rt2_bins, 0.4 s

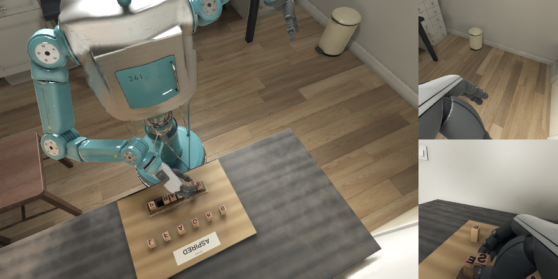R 483 3 874, 13 61 -78, 99 -2 15, 15, tips 15 31 124, 24 61 126, 7 61 125. L 275 447 1194, 64 17 -75, 64 -66 40, 96, tips 15 12 123, 21 -106 124, 4 -106 125. Base. Camera 780 -60 1675, -47 21 -86, 41 91 0

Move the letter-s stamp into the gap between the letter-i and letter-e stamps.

0 130 127 120 141 143 129 254 128 128 128 128 128 128 128 128 128 128 128 128 128 128 128 0 128 128 128 128 128 128 128 128 128 128 128 128
